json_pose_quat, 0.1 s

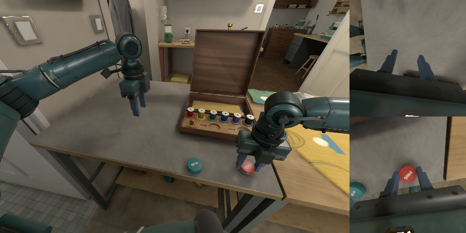R 383 -154 27, 0 0 -100, 0 -100 0, 41. L 485 229 115, 0 1 -100, 100 -1 0, 49. Base. Head 12 38. Camera 114 18 394, 77 16 -61, 21 -98 0
{"right": {"position": [0.383, -0.154, 0.027], "rotation": [0.002, -1.000, 0.001, -0.001], "gripper": 0.041}, "left": {"position": [0.485, 0.229, 0.115], "rotation": [0.005, -0.712, -0.702, -0.003], "gripper": 0.049}, "base": [0.000, 0.000, 0.000], "head": [0.208, 0.662]}

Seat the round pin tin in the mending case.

{"right": {"position": [0.383, -0.154, 0.043], "gripper": 0.038}}
